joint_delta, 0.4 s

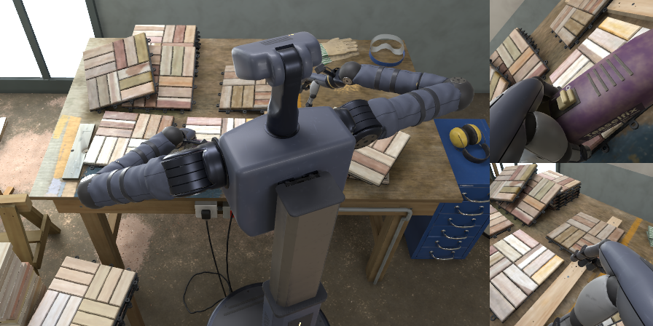R joints 14 88 -28 128 68 -35 60, 451 -271 292, 2 50 -87, 100 -5 0, 94, tips 15 -8 124, 21 101 125, 4 101 125, -12 102 122, -28 101 104. L joints 43 46 -72 108 30 -49 37, 506 124 119, 7 -1 -100, -84 54 -7, 43, tips 15 -10 126, 20 -69 125, 4 -66 126, -13 -74 122, -28 -99 105. Torso joints 827. Base. Camera -649 366 1380, 62 -24 -75, -36 -93 1

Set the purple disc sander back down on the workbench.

R497506499502499507503501t500500500r500500500l501500500 L559529436470638623280485t498479499i500515496m500512495r501508498l500502501 B500500500
